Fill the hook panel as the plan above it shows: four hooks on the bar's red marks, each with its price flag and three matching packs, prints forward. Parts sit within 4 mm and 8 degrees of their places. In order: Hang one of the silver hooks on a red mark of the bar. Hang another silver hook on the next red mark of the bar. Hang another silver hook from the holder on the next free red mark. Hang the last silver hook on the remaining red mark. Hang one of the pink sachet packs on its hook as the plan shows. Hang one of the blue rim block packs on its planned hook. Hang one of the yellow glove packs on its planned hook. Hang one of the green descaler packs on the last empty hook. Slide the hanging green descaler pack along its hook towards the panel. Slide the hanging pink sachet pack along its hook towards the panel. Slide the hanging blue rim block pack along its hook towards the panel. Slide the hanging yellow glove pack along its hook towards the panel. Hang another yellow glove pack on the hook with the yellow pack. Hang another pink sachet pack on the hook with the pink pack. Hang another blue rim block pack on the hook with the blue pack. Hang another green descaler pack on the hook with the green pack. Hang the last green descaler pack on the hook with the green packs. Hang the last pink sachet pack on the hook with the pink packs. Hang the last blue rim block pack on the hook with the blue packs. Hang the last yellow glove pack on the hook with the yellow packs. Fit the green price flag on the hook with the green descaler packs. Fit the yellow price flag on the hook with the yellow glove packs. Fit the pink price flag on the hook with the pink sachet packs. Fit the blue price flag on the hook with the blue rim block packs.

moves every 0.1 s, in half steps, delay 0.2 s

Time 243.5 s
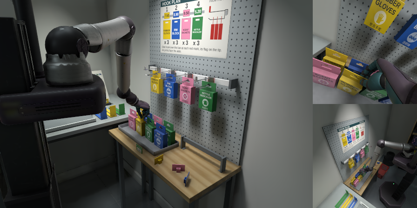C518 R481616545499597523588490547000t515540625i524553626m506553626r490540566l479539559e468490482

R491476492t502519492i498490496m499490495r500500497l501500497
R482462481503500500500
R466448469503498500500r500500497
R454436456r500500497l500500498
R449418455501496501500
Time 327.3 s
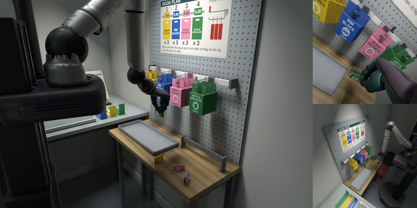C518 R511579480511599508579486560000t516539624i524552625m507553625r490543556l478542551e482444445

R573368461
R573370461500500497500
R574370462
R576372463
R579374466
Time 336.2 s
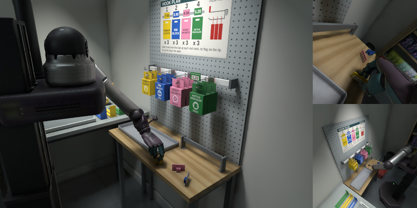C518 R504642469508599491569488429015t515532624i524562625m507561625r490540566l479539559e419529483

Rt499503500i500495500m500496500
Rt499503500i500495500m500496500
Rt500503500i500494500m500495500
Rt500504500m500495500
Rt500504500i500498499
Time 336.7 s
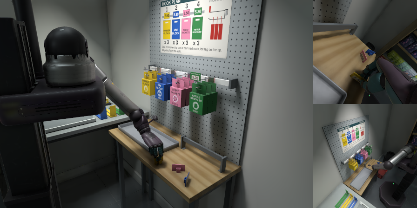C518 R504642469508599491569488429002t515537624i524553626m507554625r490540566l479539559e419529483

Rt500503499i499498499m499500499
Rt501508497i499496498m499498498r500500498l500501498
Rt501511495i498494497m499496497r500500497l501500497
Ri499494498
Rt501510497i499494498m500495498r500500497l501501497
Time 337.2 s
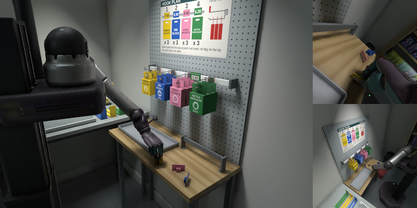C518 R504642469508599491569488429000t515539624i524552625m506553625r490540564l479539558e419529483

Rr500500497l500500498
R500498497l500500498
R500494497r500500497l500500498
R499478501500496500500
R496458507500492500500
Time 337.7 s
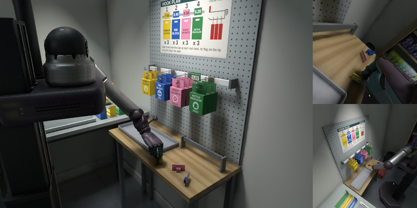C518 R504642469508599491569488429000t515539624i524551625m507553625r491540560l479539554e419528483

R491432522500482500500r499501498l500501498
R486410536501474499500
R480394555501464499500
R475384567501460499500t502510496r500501498l500501499
R473380575499458499500
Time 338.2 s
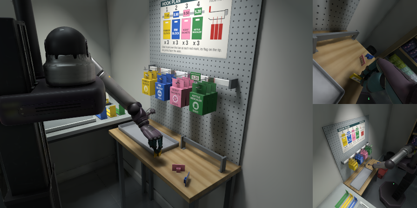C518 R502629474509599493578488438000t515539624i524551625m507553625r490541558l479541552e413518483

R470380581499458499500
R469380585500458500500
R469380585501458499500r500502499
R469380585501458499500
R469380585501458499500
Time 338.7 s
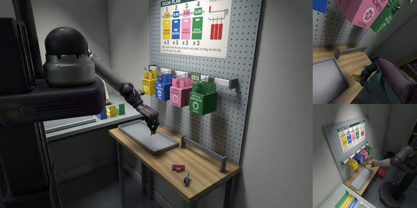C518 R497605490511599495592488463000t515539624i524551625m507553625r490542556l478541551e402498480

R469380588501458499500
R469382588500458500500
R469382588500458500500
R472382588500456500500
R472380588501456499500
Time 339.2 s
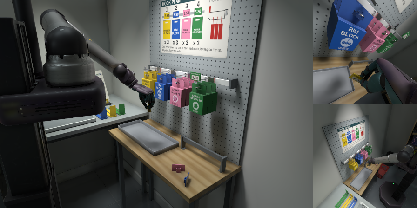C518 R491582508512599499599488490000t515539624i524551625m507553625r490543556l478541551e396480472

R472380588501458499500
R471380589501458499500
R471382589501458499500
R474382589501456499500
R475382591501456499500
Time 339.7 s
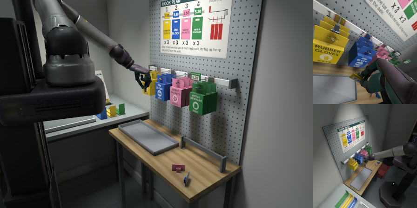C518 R485561524513599502598487516000t515539624i524551625m507553625r490543556l478541551e397466466

R480384592501454499500
R484388593500454500500
R494402588501456501500
R506420580503460500500
R519448566503468500500
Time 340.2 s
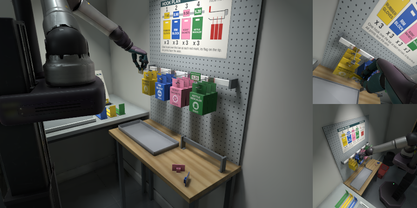C518 R481537545511599506587487548000t515539624i524551625m507553625r490543556l478541551e408450460

R528474552
R527490532500488500500
R518498516
hold
R501500499503500500500
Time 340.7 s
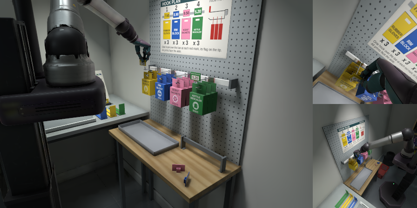C518 R485531555510599508579487560000t515539624i524551625m507553625r490543556l478541551e418447462

hold
hold
R500500497500506500500
R500502497500510500500
R501502499500516500500t502510497i498494498m499494497
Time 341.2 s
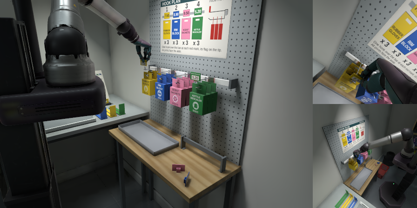C518 R485531556510599509579486560000t515539624i524551625m507553625r490543556l478541551e418447462

R501504499500516500500
R501508499500512500500
R501514496
R501516496
R500518497
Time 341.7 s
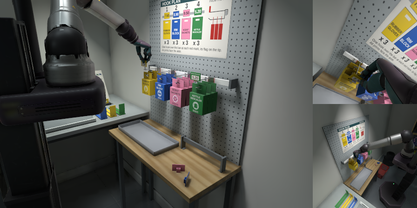C518 R486533556511599508584486553000t515538624i524551626m506552625r490543556l478541551e416451464

R500520497
R500518497
R500512497
R500506497
hold
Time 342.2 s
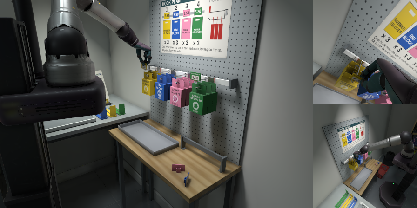C518 R486536556511599508584486552000t515538624i524551626m506552625r490543556l478541551e415452465

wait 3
Rt501505499i499497499m500498499
Rt501500500i500499500m500499500
Rt500498500i500502500m500502500
Rt500496500i500505500m500504500
Rt500493500i501512500m500510500r500499502l500499501
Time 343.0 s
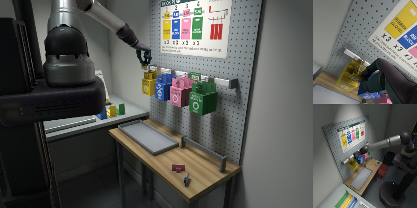C518 R486537556511599508584486552000t515537624i524551626m506553625r490543556l478541551e415453466

Rt500493500i501515500r500496503l501497503
Rt500497500i500512499m500506500r500499505l500498505
Ri499503499r500499504
Ri499497500r500500507l500500502
Rt500501500r500499505l500501503e513494501
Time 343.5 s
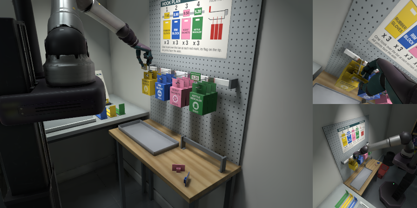C518 R486537556511599508584486552019t515530624i524566625m506562625r490541560l478539555e415453466

Re524486497
Rr500500502e534482495
R500492497l501500501e536478492
R500476497e533474487
R500458494500504500500e522474482
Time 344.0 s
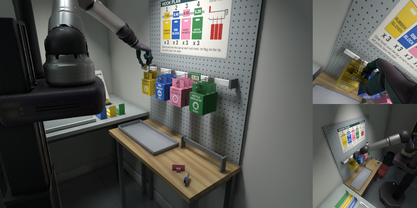C518 R486537556511599508584486552016t515531624i523562625m506562625r490540566l478540558e419450465

R502454483501510499500l500499501
R504462469501520499500
R508478449503530497500
R513496428505540497500
R516518413505546497500
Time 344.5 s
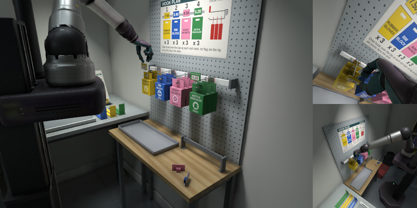C518 R487530552512599507588485545016t515531624i523562625m506562625r490540566l479539559e420446461

R517536403507550495500
R517552397507552495500
R517564394507552495500
R518572396507552495500
R521578395505552497500
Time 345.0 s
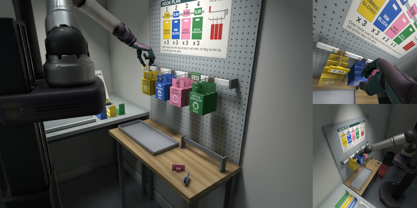C518 R490537534517598507598482513016t515531624i523562625m506562625r490540566l479539559e409450460

R527582398505552497500
R531586402505552497500e472568537
R536588406507552495500
R536590409507552495500
R538594410507552495500
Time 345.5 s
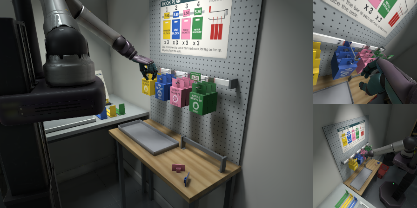C518 R495552517521598505596480481016t515531624i523562625m506562625r490540566l479539559e403458464

R539594411505552497500
R539598411505552497500
R539598411505552497500
R539600411505552497500
R538600413507552495500
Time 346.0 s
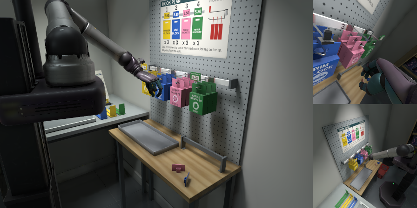C518 R504573498525597501581479445016t515531624i523562625m506562625r490540566l479539559e405476475

R536600414508552497500
R535600416508552497500
R534600415507552498500
R532600416505552497500
R531600415505552497500
